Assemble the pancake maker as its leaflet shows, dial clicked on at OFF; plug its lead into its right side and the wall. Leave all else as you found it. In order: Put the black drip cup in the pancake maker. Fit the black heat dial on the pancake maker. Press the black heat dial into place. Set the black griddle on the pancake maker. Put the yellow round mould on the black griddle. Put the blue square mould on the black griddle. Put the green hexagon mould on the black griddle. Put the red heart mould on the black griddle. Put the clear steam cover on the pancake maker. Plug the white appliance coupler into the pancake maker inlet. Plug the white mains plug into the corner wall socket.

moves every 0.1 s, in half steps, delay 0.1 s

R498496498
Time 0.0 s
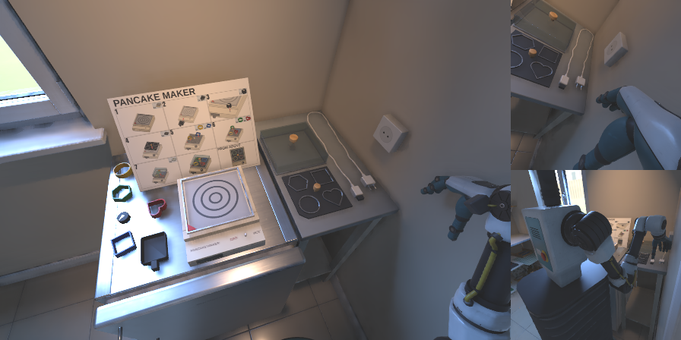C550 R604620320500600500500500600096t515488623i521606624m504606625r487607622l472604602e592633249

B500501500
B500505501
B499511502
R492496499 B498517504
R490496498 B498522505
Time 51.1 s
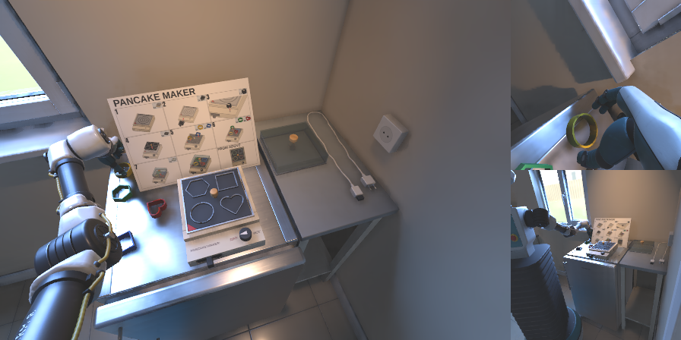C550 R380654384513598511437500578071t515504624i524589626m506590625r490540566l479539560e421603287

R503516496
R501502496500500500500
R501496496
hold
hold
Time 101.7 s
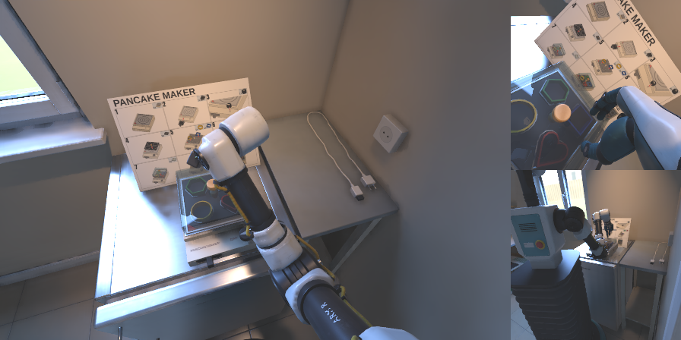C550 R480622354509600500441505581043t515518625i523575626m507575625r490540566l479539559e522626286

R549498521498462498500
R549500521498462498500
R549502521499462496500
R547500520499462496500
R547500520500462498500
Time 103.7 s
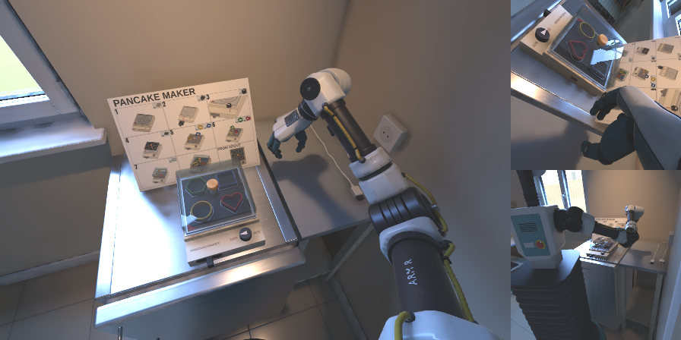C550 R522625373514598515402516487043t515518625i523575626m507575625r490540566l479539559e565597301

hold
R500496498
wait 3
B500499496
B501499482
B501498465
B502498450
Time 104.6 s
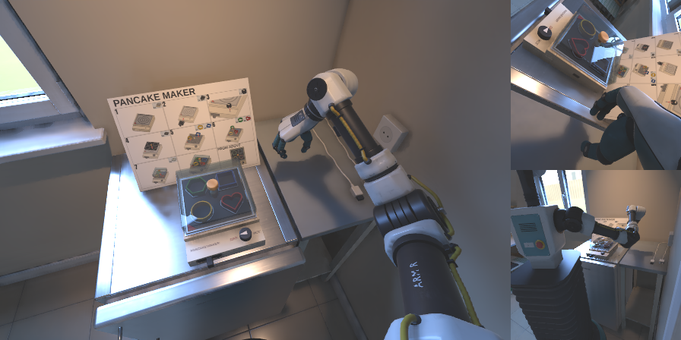C550 R531625372515598514402516492043t515518625i523575626m507575625r490540566l479539559e570597298

B502498441
B502498437
B502497442
B502498452
B502499468
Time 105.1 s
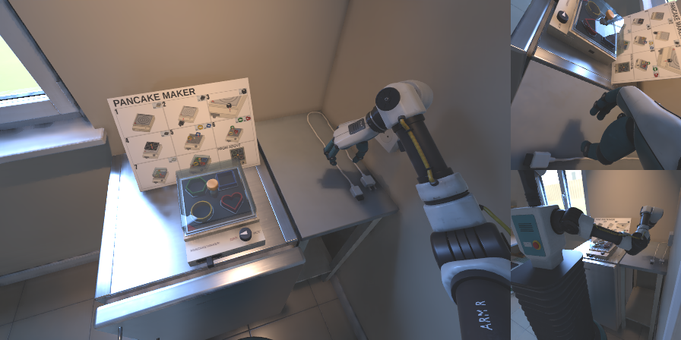C550 R567625363517598511402516513043t515518625i523575626m507575625r490540566l479539559e589597282

B501500486
hold
hold
hold
hold
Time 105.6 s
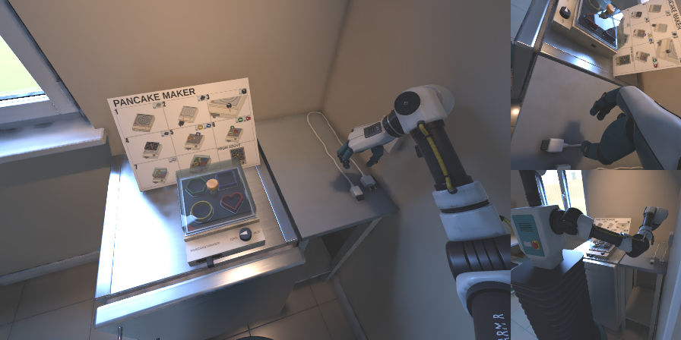C550 R570625361518598510402516515043t515518625i523575626m507575625r490540566l479539559e591597280

hold
R498506498e500508500
R498522498e502524500
R498540498e504540501
R498552498e506548499
R498552498500500500500e506546499
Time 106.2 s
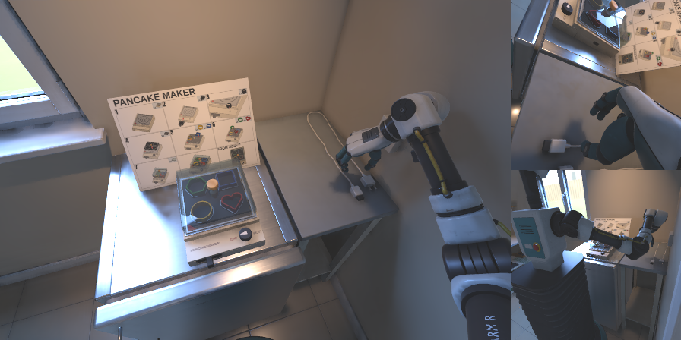C550 R570631361518598510402516515043t515518625i523575626m507575625r490540566l479539559e591604280

R498546498e508542499
R498540498e508538499
R499536496e510536500
R499532496e512534500
R500524498e514528500
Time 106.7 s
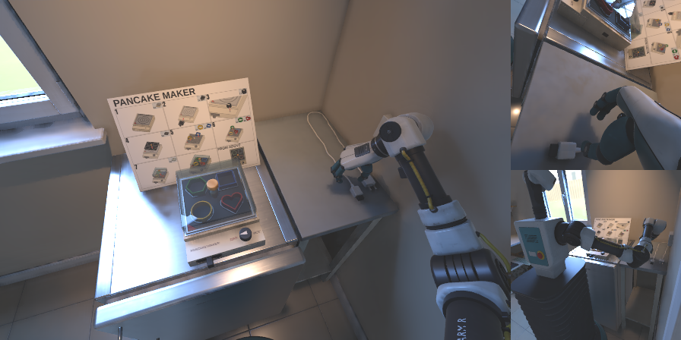C550 R570644361518598510402516515043t515518625i523575626m507575625r490540566l479539559e594614280

Re510516502
hold
R499492496
hold
hold
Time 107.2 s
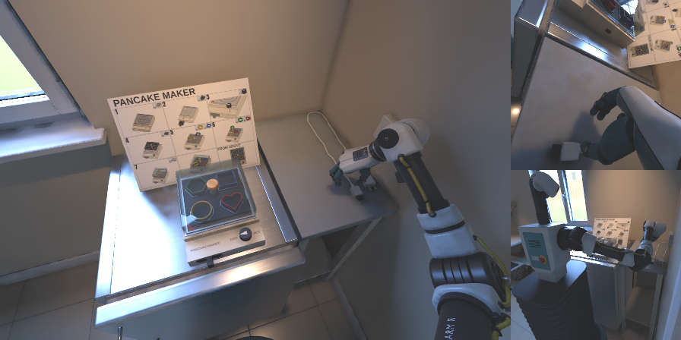C550 R570646361518598510402516515043t515518625i523575626m507575625r490540566l479539559e595616280

hold
R508506499500494498500
R516510501502486498500
R524516502502478498500
R530518503500476498500
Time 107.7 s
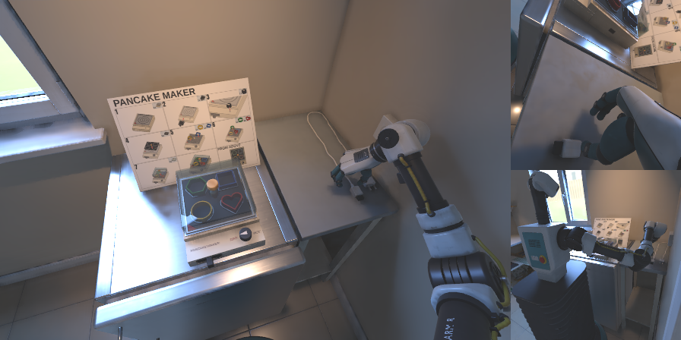C550 R572648362518598511402517511043t515518625i523575626m507575625r490540566l479539559e595616280

R528518503501480496500
R520512502501484496500
R510504500
R502500498500496500500
hold
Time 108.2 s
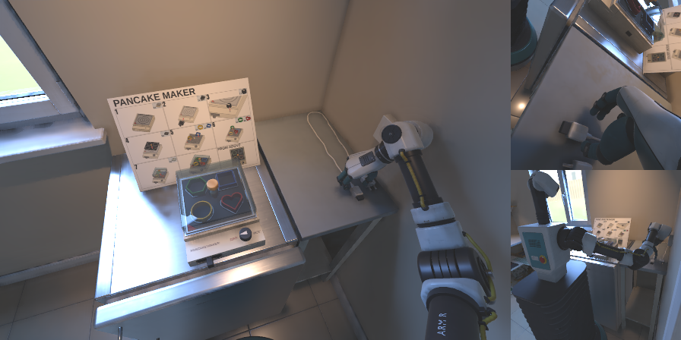C550 R578652363518597515402518496043t515518625i523575626m507575625r490540566l479539559e591618283

hold
hold
R503508496
R505522497502502498500
R505532497
R498530498
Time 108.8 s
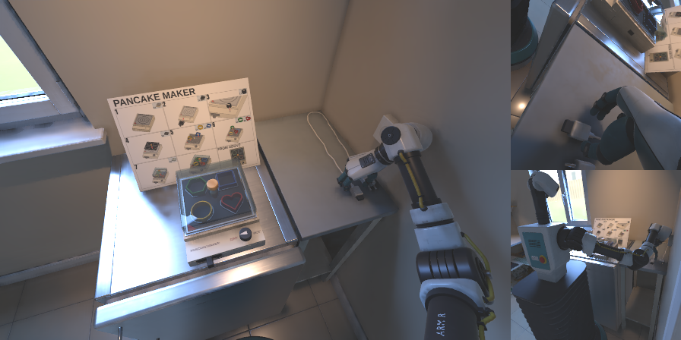C550 R579655363518597515402519496043t515518625i523575626m507575625r490540566l479539559e591619282

R481518495
R463506491500500502500
R455500490497504504500
R457500492495506505500i501504500
R462500495493508505500
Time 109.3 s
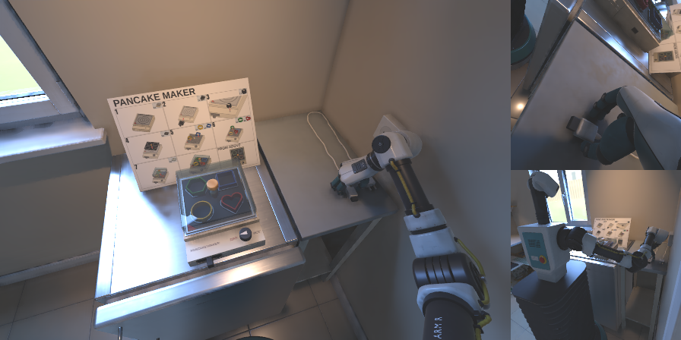C550 R573659362517597514402518497041t515518625i523572625m507575625r490540566l479539559e590622282

R470500497493510505500i501505501
R476500496493510507500i501505501
R481498495493510507500i500505501
R483498495493510507500i500506501
R484498497493510507500
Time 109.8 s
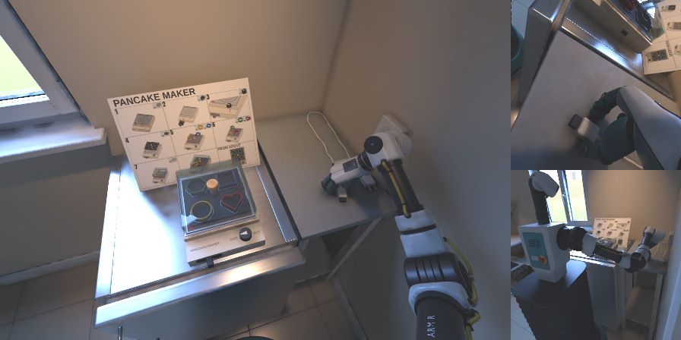C550 R566659362513599507401512504042t515518625i524574625m507575625r490540566l479539559e587624283

R486498498493510507500
R488498498493510507500
R488498498493510507500
R489498496493510507500i500501500
R490498496493510505500i500500499
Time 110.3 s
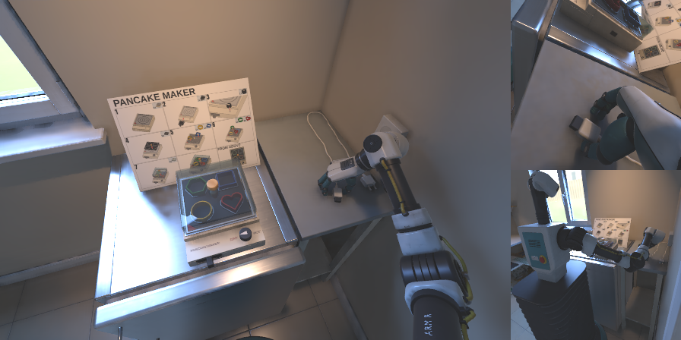C550 R563660361507600499401507512044t515518625i524578626m507575625r490540566l479539559e585624284

R492496497493510505500i500498499
R492496497493510507500i500497500
R492496497495510507500
R494496497495508505500
R494496497495506505500
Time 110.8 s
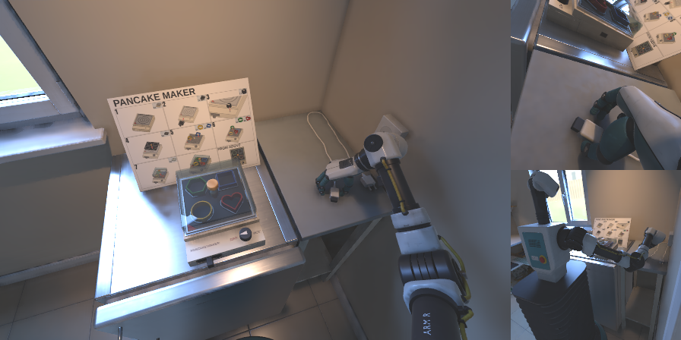C550 R561660361501600493402502520043t515518625i524576626m507575625r490540566l479539559e585624284

hold
hold
R498496498500502500500
hold
hold
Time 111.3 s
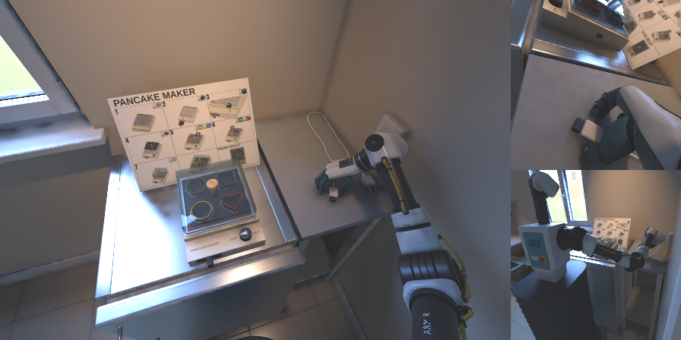C550 R560660361498599490403500523043t515518625i524575626m507575625r490540566l479539559e585624284

Rt500505500i500494500m500495500
hold
Rt500505500i500494500m500495500
Rt500505500i500494500m500495500
Rt499505500i500494500m500495500
